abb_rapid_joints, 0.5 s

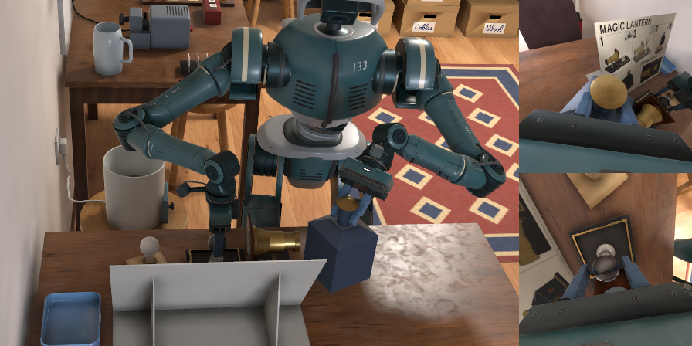R joints 53 54 -55 111 -108 100 135, 424 -263 97, 0 0 -100, -100 -5 0, 59. L joints 58 29 -55 121 -143 75 39, 498 4 246, 67 -49 -57, -59 -81 1, 35. Torso joints 341. Base. Camera 1919 -302 1314, -82 7 -56, 3 100 8
T_ROB_R: MoveAbsJ [53.3,54.3,-55.4,110.6,-108.3,100.0,135.4], vmax, fine, tool0;
T_ROB_R: g_MoveTo 59.0;
T_ROB_L: MoveAbsJ [57.9,29.0,-55.5,121.5,-142.9,74.9,39.5], vmax, fine, tool0;
T_ROB_L: g_MoveTo 35.4;
Set_torso [340.6];
Set_base [0.0,0.0,0.0];

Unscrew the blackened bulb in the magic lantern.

T_ROB_R: MoveAbsJ [52.2,54.4,-55.8,110.3,-109.3,98.8,135.1], vmax, fine, tool0;
T_ROB_L: MoveAbsJ [58.0,29.0,-55.4,121.6,-142.9,74.9,39.5], vmax, fine, tool0;
T_ROB_L: g_MoveTo 0.1;
Set_base [0.0,0.1,0.0];
